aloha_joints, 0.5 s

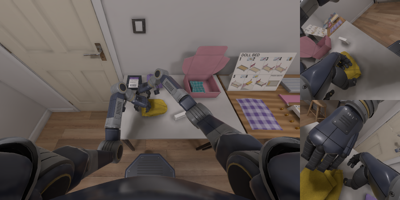R joints -1 51 -42 45 65 -71 -66, 552 45 857, -1 -1 -100, 2 100 -1, 42, tips 14 18 124, 24 75 125, 6 75 125, -9 41 66, -21 39 59. L joints -18 22 15 82 32 -100 -81, 441 52 856, 0 0 -100, 3 100 0, 42, tips 14 -18 124, 21 -75 125, 4 -76 125, -13 -76 121, -27 -78 110. Torso joints 638. Base. Head 0 56. Camera 106 0 1486, 56 0 -83, 0 -100 0
[-0.310, 0.390, 0.260, 1.438, 0.558, -1.753, -1.412, 0.44, 0.014, -0.018, 0.124, 0.021, -0.075, 0.125, 0.004, -0.076, 0.125, -0.013, -0.076, 0.121, -0.027, -0.078, 0.110, -0.009, 0.895, -0.734, 0.787, 1.131, -1.247, -1.157, 0.44, 0.014, 0.018, 0.124, 0.024, 0.075, 0.125, 0.006, 0.075, 0.125, -0.009, 0.041, 0.066, -0.021, 0.039, 0.059, 0.638, 0.000, 0.000, 0.000, 0.000, 0.978]

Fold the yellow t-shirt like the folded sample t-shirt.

[-0.312, 0.397, 0.255, 1.418, 0.556, -1.746, -1.417, 0.43, 0.015, -0.019, 0.124, 0.021, -0.075, 0.125, 0.004, -0.075, 0.125, -0.013, -0.076, 0.121, -0.027, -0.078, 0.110, -0.018, 0.894, -0.730, 0.774, 1.137, -1.235, -1.175, 0.44, 0.015, 0.018, 0.124, 0.024, 0.075, 0.125, 0.006, 0.075, 0.125, -0.010, 0.041, 0.066, -0.021, 0.039, 0.060, 0.638, 0.000, 0.000, 0.000, 0.000, 0.978]
